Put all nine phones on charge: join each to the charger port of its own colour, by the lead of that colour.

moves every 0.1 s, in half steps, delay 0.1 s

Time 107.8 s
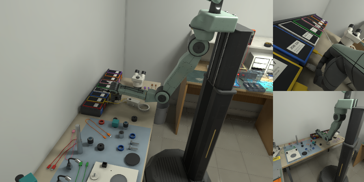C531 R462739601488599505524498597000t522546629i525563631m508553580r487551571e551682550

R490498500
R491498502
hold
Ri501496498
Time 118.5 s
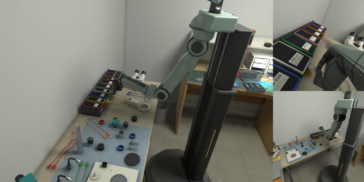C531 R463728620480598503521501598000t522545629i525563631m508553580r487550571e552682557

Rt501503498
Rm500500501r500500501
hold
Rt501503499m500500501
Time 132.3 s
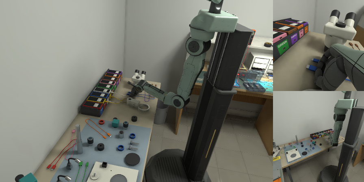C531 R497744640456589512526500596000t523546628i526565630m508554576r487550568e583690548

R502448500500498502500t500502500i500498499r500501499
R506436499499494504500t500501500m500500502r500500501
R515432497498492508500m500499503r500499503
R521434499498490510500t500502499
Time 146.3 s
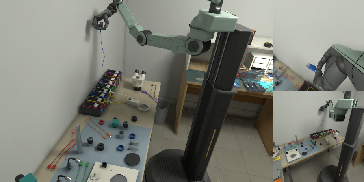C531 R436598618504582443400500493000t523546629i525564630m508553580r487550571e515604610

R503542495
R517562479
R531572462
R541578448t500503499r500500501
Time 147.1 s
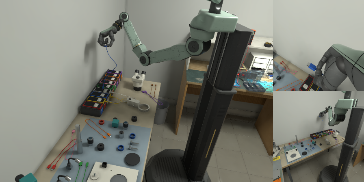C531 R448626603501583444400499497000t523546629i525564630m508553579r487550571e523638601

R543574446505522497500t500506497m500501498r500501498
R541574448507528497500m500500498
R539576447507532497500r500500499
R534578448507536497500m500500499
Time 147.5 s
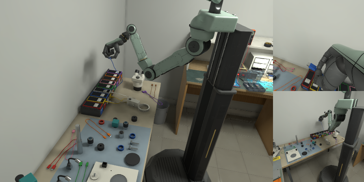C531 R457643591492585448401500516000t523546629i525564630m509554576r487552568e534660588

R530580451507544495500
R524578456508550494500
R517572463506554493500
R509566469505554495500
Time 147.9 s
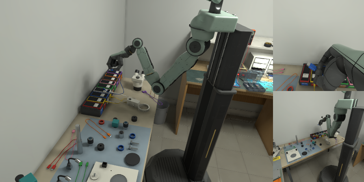C531 R463662581476588460416502554000t523546629i525564630m509554576r487551568e551680565

R506562473505556495500
R504560474504558493500
R502560474504558493500
R502564474506558493500
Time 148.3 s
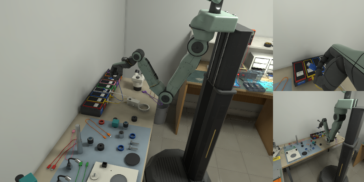C531 R464675576465590475447503585000t523546629i525564630m509554576r487551568e561686550

R500564473506558493500
R500574471506560493500
R499586469504560493500
R494594470503550495500
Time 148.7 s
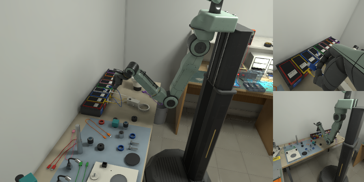C531 R464692570463593495490501600000t523546629i525564630m509554576r487551568e564687542

R494592474502536498500
R493590478500524498500
R494588482498518500500
R493584484500514500500
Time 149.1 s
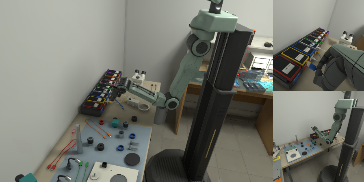C531 R462713566464593505512500599000t523546629i525564630m509554576r487551568e565687540

R493582484500510500500
R492576488498508500500
R495570495
R492560500
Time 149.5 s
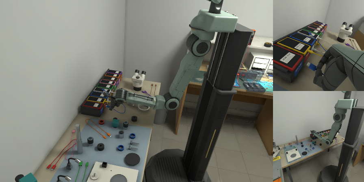C531 R461730563465593507519500598000t523546629i525564630m509554576r487551568e564687539

R487552503
R481538504
R477524503
R483512502
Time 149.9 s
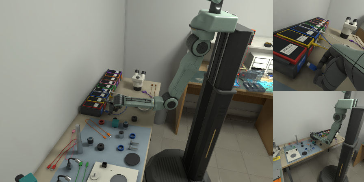C531 R457739564465593506519500598000t523546629i525564630m509554576r487551568e561686539

Rt501505498i501496498
Rt500503499i500498499m500500501
Rm500499502r500499502
R500500500m500499503r500499503
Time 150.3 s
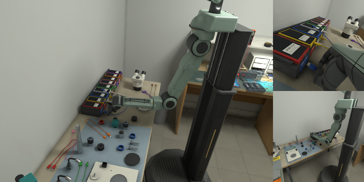C531 R456739564465593506518500598000t522547629i525564630m509554577r487551568e560686539

R498500502499500496500m500499503
R498500502498500489500
R496498501496500481500
R494498501496498474500
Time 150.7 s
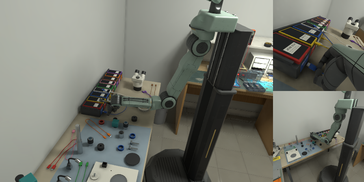C531 R456740564472596505518500598000t522547629i525564631m509553579r487550571e556685539

R491498502496498474500m500500501r500500501
R496498501496500481500
R498498500498500489500
hold
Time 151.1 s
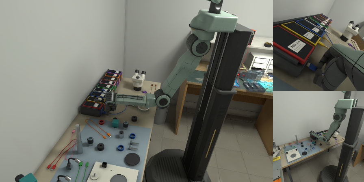C531 R455740564486599502518500598000t522547629i525564631m509553580r487550572e548681539

hold
hold
R496500501
R491500502
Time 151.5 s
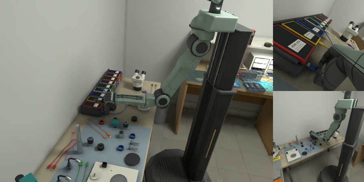C531 R455740564486599502518500598000t522547629i525564631m509553580r487550572e547681539

R489500502
R491500502
hold
Rt501503498
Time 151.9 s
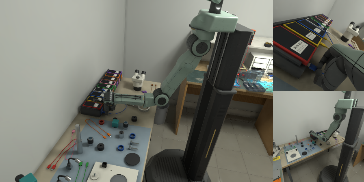C531 R454740565487599502518500598000t522547629i525565631m509553580r487550572e546680539

Ri501496498m500501499r500500499
Rt501504498m500501498r500500498
Rt501505497i501495497m500501497r500501497
R496498499t501506496i501493496
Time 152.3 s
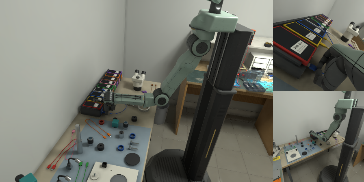C531 R454740565486599502518500598000t522547628i525565631m509554578r487551570e546681539

R492500500t502510494i502490494
R487500501m500500499
Rr500500499
Ri502489494m500500499
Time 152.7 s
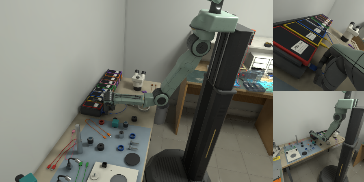C531 R453739565487599502518500598000t522547628i525565631m509554577r487551568e545680539

hold
hold
hold
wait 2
R498500500t502509496i502491495
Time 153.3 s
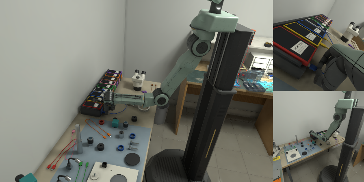C531 R453739565486599503518500598000t522547628i525565631m509554576r487551568e545680539

R505500497t502508496
R511502498499500504500t502507496i502492495
R513504499500500508500t501506497i501493496
R511506498502498511500t501505497i501494496
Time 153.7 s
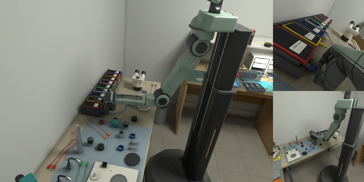C531 R455740565483599502518501598000t523547628i525565631m509554576r487551568e549682539

R507506497502498511500t501503499i500496498
R504504499501500506500t501502499i500497498m500500501r500500501
Rm500500502r500499502
Rm500499503r500499503
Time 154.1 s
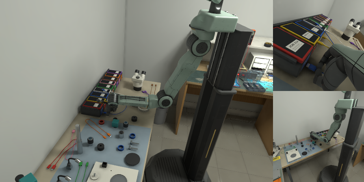C531 R456741564478597503517501599000t523546629i525564630m509554577r487551569e553684539

hold
hold
R500498502502500502500
R500498502503500507500
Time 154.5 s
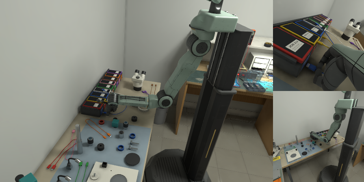C531 R456740564477597503517501599000t523546629i525564630m509553579r487550571e553684539

R500498500503500507500m500500501r500500501
R498496500501500506500
hold
hold
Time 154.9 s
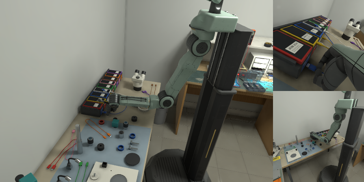C531 R455740565473596504517501599000t523546629i525564630m509553580r487550572e555684539

hold
R496500501
R492498500
R492498500
R491500502
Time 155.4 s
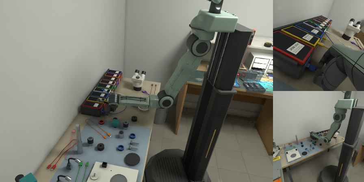C531 R454740565473596504517501599000t523546629i525564630m509553580r487550572e554684539

hold
Rt500503498
Rt500504498i501496498m500500499r500500499
Rm500501498r500501498
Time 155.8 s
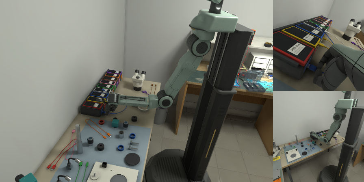C531 R453740565473596504517501599000t523547628i525565630m509553580r487550571e553684539

Rt500506497i501494497
R494498499t501509495i502491495r500500498
R490498500502498500500t501511494i502490494m500500498r500500498
R485498501
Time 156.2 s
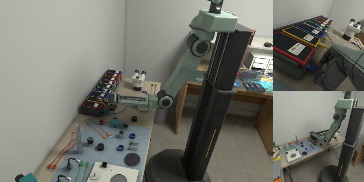C531 R453740565473596505517500599000t523547628i525565631m509554578r487551569e553683539

R480498499i502489494
R476496499
R476496499
R476496497
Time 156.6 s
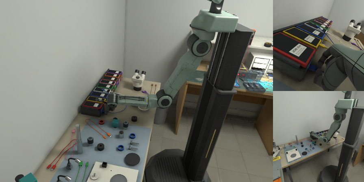C531 R452739566474596505517500598000t522547628i527565631m509554576r487551568e551683539

hold
hold
hold
R486498497t501509495i500490494
R493500496t501502497i500496496m499499505r500499504
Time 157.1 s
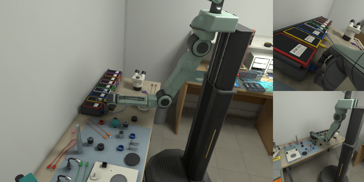C531 R452739565473596505518500598000t522547628i527565631m509554576r487551568e551683539

R497502495t501494500i499505499m499500507r500497508
R503502495t501491501i498509500m500498510r500498507
Rt500491502i498509501m500500509r500499507
R502498498r500500505
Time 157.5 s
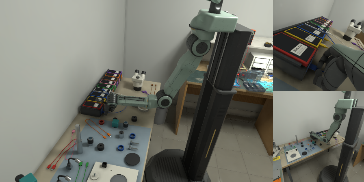C531 R452740565473596505517500599001t522541628i525572630m508552586r487549575e552683539

R504484499t500499500i500501500
R511468498
R524452501
R533444509500502500500
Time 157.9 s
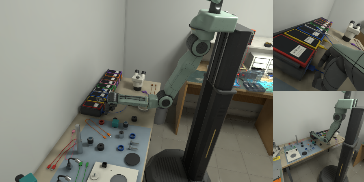C531 R454735564473596505516500599006t522539629i524574631m508553590r487549580e555684539

R514448538500512500500
R490458570502522500500
R477472585502532502500
R474482588502536502500
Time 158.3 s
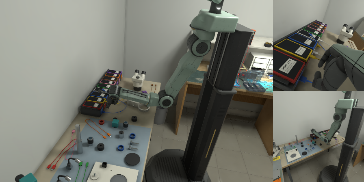C531 R455724575473596508528500596006t522539629i524574631m508553590r487549580e550682542

R476484589503538503500
R478482587503538503500
R476484587503538503500
R476484587503536503500
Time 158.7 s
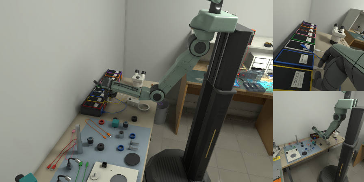C531 R450721595474595517554499584005t522539629i524574631m508553590r487549580e534674549

R477484583503534503500
R479486573503532503500
R485488556502526502500
R490492537502516502500
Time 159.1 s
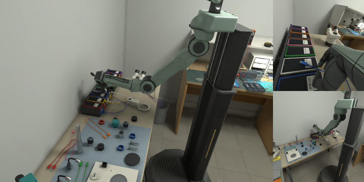C531 R445718613478594525574499568005t522539629i524574631m508553590r487549580e521662557

R496496518
R499498504500502500500
hold
hold
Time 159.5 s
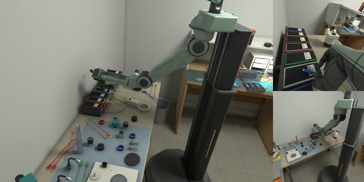C531 R444717616479594527577499563005t522539629i524574631m508553590r487549580e519660559

R497506503500494500500
R496510509500488500500
R497516514500482502500
R495520515500480502500
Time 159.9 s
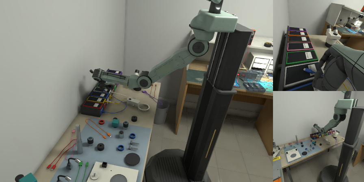C531 R444718618477594525573499568005t522539629i524574631m508553590r487549580e521662559

R497524514500486500500
R498524508500492500500
R500524502
R500520500
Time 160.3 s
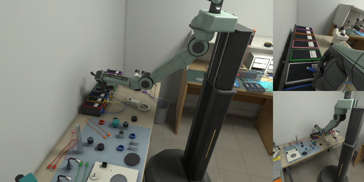C531 R443724620475594523566500575005t522539629i524574631m508553590r487549580e523663560

hold
R500502500
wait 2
Rt500503500i500496500
Rt500505500i500495500
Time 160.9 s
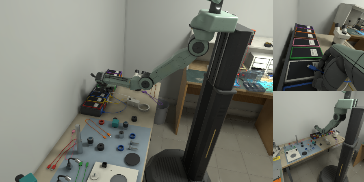C531 R443725620474594523566500575005t522539628i524574631m508553590r487549580e523663560

Ri501495500
Ri500500499
Rt500502501
Rt500502501
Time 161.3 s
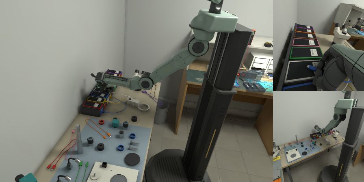C531 R443725620474594523566500575000t523544628i524571631m508553590r487549580e523663560

Rt500503500
Rt500503500
Rt499503500
Rt499503501
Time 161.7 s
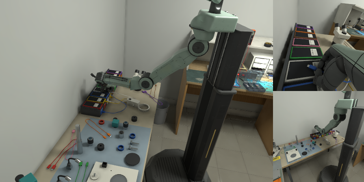C531 R443725620475594523566500575000t523547628i524572630m508553590r487549580e522663560

Rt499498500
Rt500500499i500498499m500500499r500500499
Rt501502498i501495499m500499496r500500496
Rt501505498i501494498
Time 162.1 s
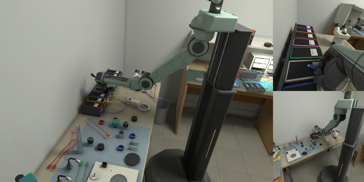C531 R443726620475594523566500575000t522548628i524571630m508553589r487549579e523663560

Rm500500496r500500496
Rm500500496r500500497
Rm500500496r500500497
Rm500500496r500500497
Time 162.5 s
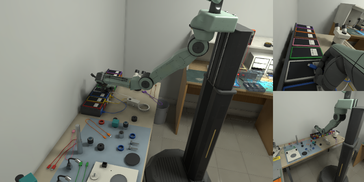C531 R443726620475594523566500575000t523550627i525568629m508552583r487549574e523663560

Rt500504498m500500496r500501497
Rm500500496r500501497
hold
Rm500501497r500501497
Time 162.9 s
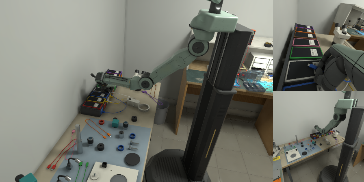C531 R443726620475594523566500575000t523550627i525568629m508552578r487550570e523663560

R500492500t500501500i500499500
R500480498500498500500m500501501r500501500
R508478492500494500500m500500503r500500502
R523486479498484498500r500500503
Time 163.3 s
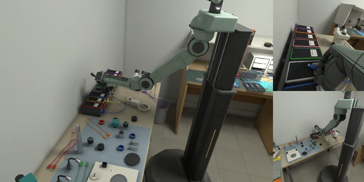C531 R443723620474594522565500576000t523550628i525568630m508553577r487551569e525665559

R536492467498476498500m500500502
R544498461498472498500t500502499i500498499
R549500458499468496500t500503499i500497499m500500499r500500499
R549502454499466496500t500503498m500500498r500501498
